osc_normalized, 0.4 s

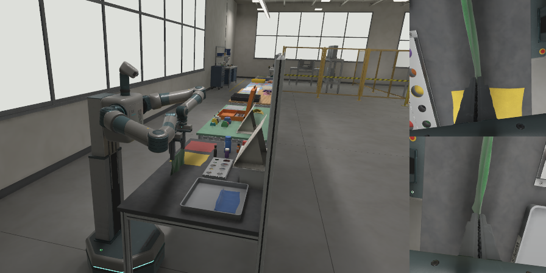R 415 -96 162, 4 0 -100, 100 0 4, 2. L 416 123 163, 3 0 -100, -100 0 -3, 2. Base. Camera 990 -1729 832, -21 93 -29, 97 23 3

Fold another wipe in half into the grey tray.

[0.019, -0.017, 0.082, -0.001, -0.010, -0.001, 0.98, 0.015, -0.013, 0.081, 0.002, -0.015, 0.000, 1.00, 0.000, 0.000, 0.000]
